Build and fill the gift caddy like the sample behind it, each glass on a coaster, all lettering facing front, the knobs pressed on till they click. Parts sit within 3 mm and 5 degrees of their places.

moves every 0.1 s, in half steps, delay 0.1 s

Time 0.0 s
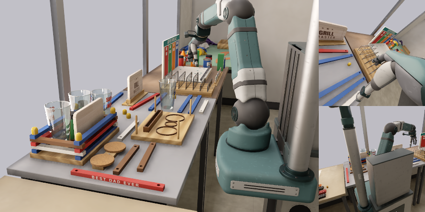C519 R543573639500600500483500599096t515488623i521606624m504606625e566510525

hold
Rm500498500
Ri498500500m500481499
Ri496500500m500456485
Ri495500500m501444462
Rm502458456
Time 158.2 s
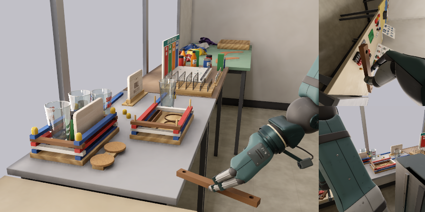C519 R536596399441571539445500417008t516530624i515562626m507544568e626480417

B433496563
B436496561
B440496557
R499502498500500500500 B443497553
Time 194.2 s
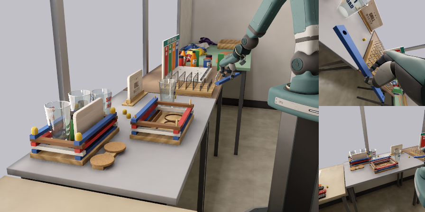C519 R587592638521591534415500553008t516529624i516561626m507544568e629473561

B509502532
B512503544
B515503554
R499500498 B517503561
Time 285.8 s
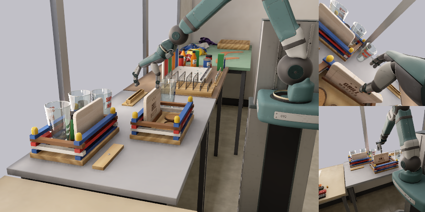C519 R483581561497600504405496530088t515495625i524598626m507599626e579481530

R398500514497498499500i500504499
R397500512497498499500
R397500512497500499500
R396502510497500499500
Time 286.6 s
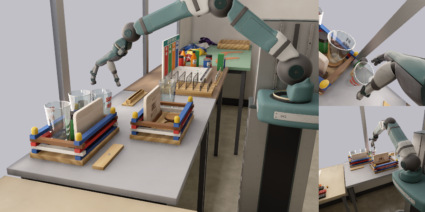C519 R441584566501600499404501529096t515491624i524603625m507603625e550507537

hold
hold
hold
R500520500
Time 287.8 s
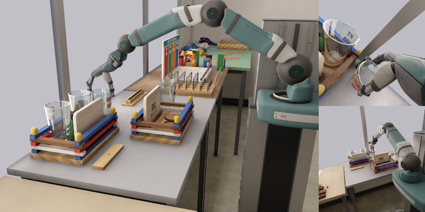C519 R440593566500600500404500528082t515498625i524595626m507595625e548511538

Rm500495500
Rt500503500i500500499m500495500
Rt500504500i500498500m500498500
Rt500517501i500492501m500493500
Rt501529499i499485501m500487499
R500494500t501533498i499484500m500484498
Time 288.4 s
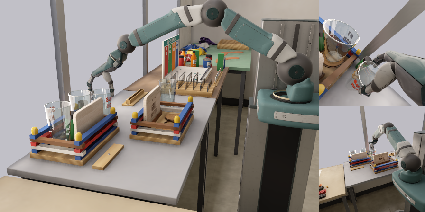C519 R440593566500600500404500528076t515502625i524592625m507592625e548511538

R500470500i499483500m499483498
R500440500t501532497
R502418499t502532497
R502406499
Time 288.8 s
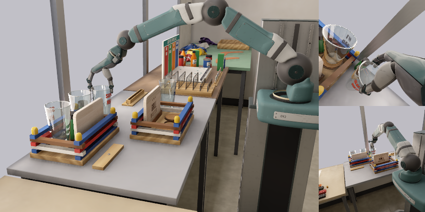C519 R440583566500600500404500528074t515503625i524592626m506592625e550507537

R500404500
R502404499
R511402496
R526402490
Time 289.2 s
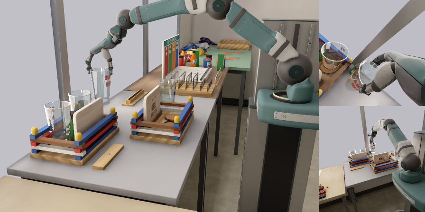C519 R440562566500600500404500528074t515503625i524592626m506592625e554502536

R551416481
R574440472
R589466466500498500500
R597486464
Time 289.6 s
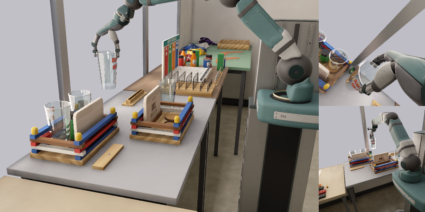C519 R452550561500600500404500528074t515503625i524592626m506592625e568487531

R599496463
R599498463
R600498465
R600498465499498498500
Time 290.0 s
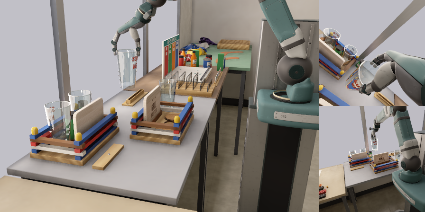C519 R477549552499600500404499527074t515503625i524592626m506592625e589476525

R598498466
R599498468
R599504468
R595514470
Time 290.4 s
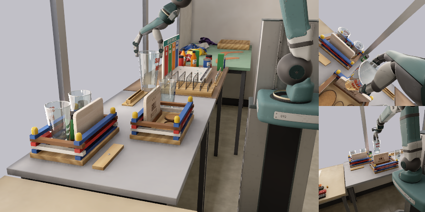C519 R496549546499600500404499527074t515503625i524592626m506592625e609471519

R570536477
R541554486
R516560496
R504552500
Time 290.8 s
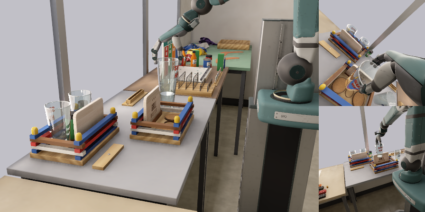C519 R509560542500600500404500526074t515503625i524592626m506592625e616471517

R502528499
R500508500
R500498500
hold
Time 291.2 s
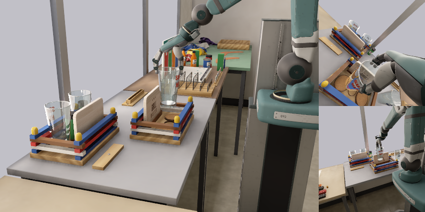C519 R509564542500600500404500526074t515503625i524592626m506592625e614471518

B499500500
B491500499
B476500497
B460500495
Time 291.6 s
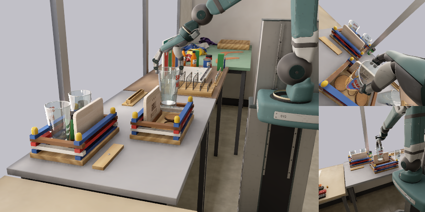C519 R510564544500600500404500527074t515503625i524592626m506592625e615471522

B451500494
B450500493
B456500494
B467500496
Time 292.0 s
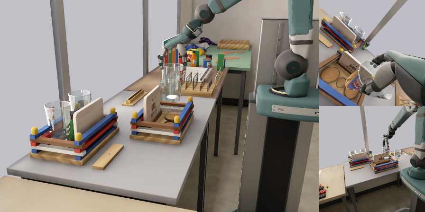C519 R516564566500600499404500528074t516503625i524592626m506592625e620471542

Rt500532497i499483500m500483498 B483500498
hold
hold
hold
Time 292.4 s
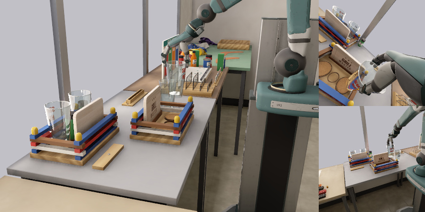C519 R517564572500600500404500529074t515503625i524592626m506592625e622471546

hold
hold
hold
R499518494501498502500
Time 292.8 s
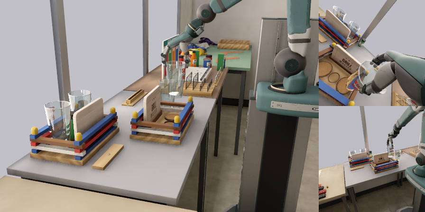C519 R517564573500600500404500529074t514503625i524591626m507592625e622471546

R498542488501496502500
R497562490
R498572497
R500566500
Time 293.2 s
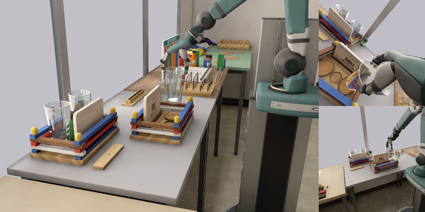C519 R517576571499600500404499527074t514503625i524591626m507592625e614472548

R502552499t502532497
R502528499
hold
R500498500
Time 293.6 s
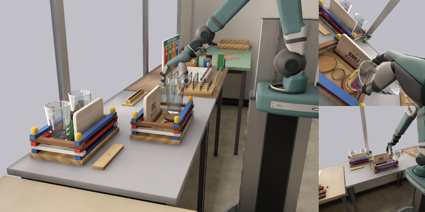C519 R517584571499600500404499527074t514503625i524591626m507592625e609472549

hold
R500498500
hold
R501500502
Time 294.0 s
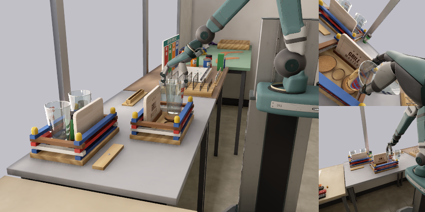C519 R517584571499600500404499527074t515503625i524591626m507592625e609472549

R501502502
R501506502500502500500t503532497
R501508502
R501510502t501516500i499491500m500491499
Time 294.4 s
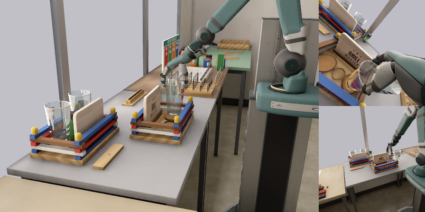C519 R517586571499600500404499528074t515503625i524592626m507592625e608473550

R500506500t499500500i500499500m500500501
Rt499498500i500502500m500502500
Rt499497500i500504500m500504500
Rt500492500i500510500m500511500
Rt500490499m500510500
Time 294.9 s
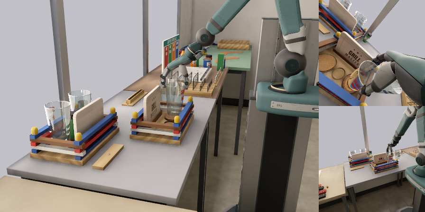C519 R517586571499600500404499528085t515497625i524597626m507597626e607473550

Rt500493499
Rm500502499
hold
hold
R500474500
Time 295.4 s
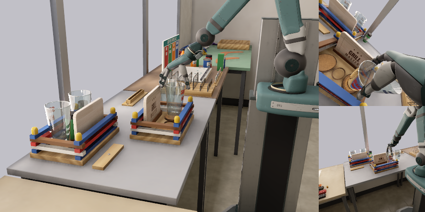C519 R517586571499600500404499528096t515491624i524603625m507604625e607473550

R496448500501498502500
R471448502504494500500
R442462503507486501500t500508501i500496500m500493500
R412478503512480500500t500514501i500490500m500487500
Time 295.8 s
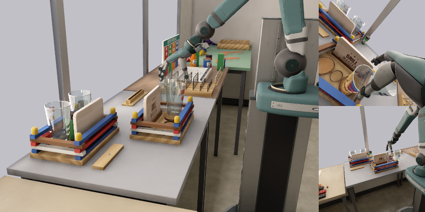C519 R511577572499600503403498523095t515492624i524601626m507602625e609472549

R398490502514478501500i500489499m500487500
R394498499514476501500t500510499i500490499m500488500
R392500499515476503500t500509499i500489500m500488500
R392500496515476503500t500506500i500493501m500493501
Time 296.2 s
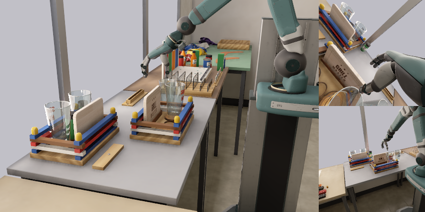C519 R491575573498599512400497507068t515506624i524589625m507588625e592478552

R394500495515476503500t501508500i500494500m500496500
R393502493515476503500t500504500i500496500m500496500
R392502492516478505500t500503500i500496500
R394502491516478505500t500508499i500496500m500495499
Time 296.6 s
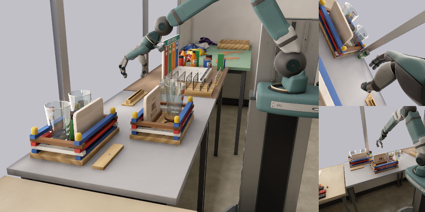C519 R467575573494597523401496489053t515514624i524581625m507581625e575487554

R393502489516478505500t501520497i499490499m500490498
R394508486516478505500t500505500i500497500m500497500
R394514486516478505500t500494501i500502500m500503501
R397524484516478505500
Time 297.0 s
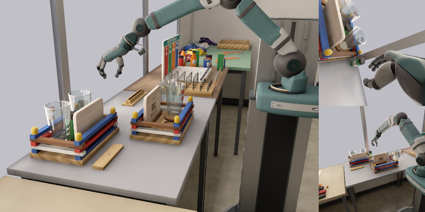C519 R444576571487594533404497472035t516525623i523575625m507574624e559503554

R401534482515480503500
R412554485514482504500
R427570488512486505500
R456570490506490503500
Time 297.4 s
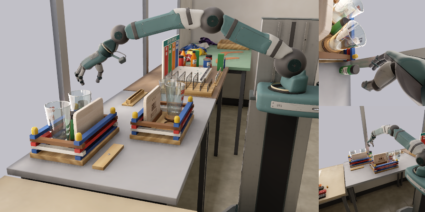C519 R422587568480589541409500458049t515515625i523579625m507579625e544528553

R480558493504496503500
R492532498
R497512499
hold
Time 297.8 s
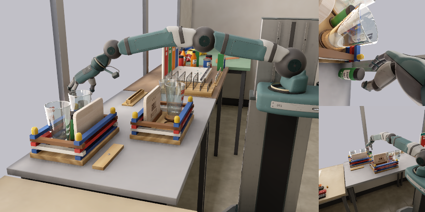C519 R419595568479588542410500456049t515515625i523579625m507579625e542536553

hold
R502518499
R502538499502498499500
R502544499
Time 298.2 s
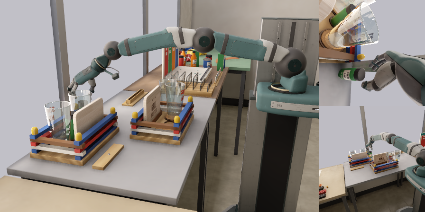C519 R419599567479588542411500455049t515515625i523579625m507579625e542538553

R500536500t500506500i500495500m500495500
R500520500
R500508500t500506500m500495500
Rt500505500i500495500m500495500
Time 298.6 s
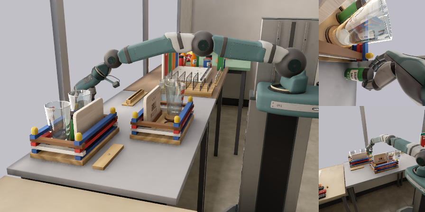C519 R419604567479588542411500455040t515520625i523575625m507575625e541540553

Rt500501500m500495500
Ri501500500m500499500
Rt500509498i500498499m500497498
Rt501518496i499494499m500494498
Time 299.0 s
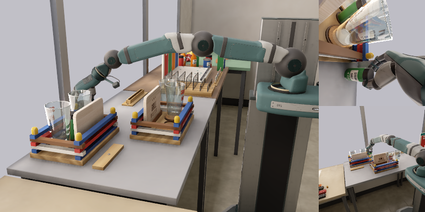C519 R419604567479588542411500455036t515521624i524573625m507573625e541540553

Rt502522494i499491498m499491497
R502494499m499490497
R502468499t502520495i499489498m500489497
R502436499
